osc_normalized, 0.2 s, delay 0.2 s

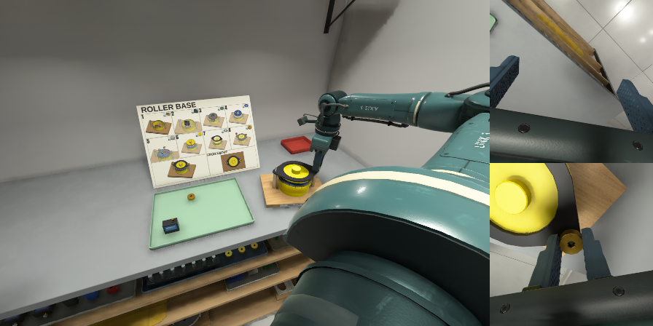R 268 -627 113, -1 0 -100, 14 -99 0, 24. L 443 98 324, 0 0 -100, 0 100 0, 110. Base. Head -48 35. Camera 89 -65 495, 55 -61 -57, -74 -67 0

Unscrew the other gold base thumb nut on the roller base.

[0.000, 0.000, 0.000, 0.005, -0.003, 0.658, 1.00, 0.000, 0.000, 0.000, 0.000, 0.000, 0.000, -1.00, 0.000, 0.000, 0.000, 0.000, 0.000]
